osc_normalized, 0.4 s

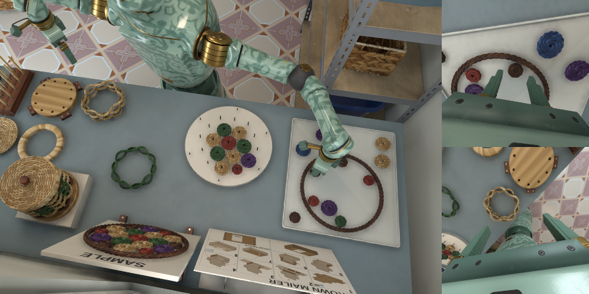R 397 -209 281, 1 0 -100, -33 -95 0, 110. L 296 733 66, 0 -1 -100, -100 5 0, 51. Base. Camera 798 621 1140, -35 -20 -92, -46 89 -1

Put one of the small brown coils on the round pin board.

[0.000, 0.000, 0.000, 0.000, 0.000, 0.000, -1.00, -0.016, 0.047, -0.113, -0.002, -0.004, -0.014, 0.08, 0.000, 0.000, 0.000]
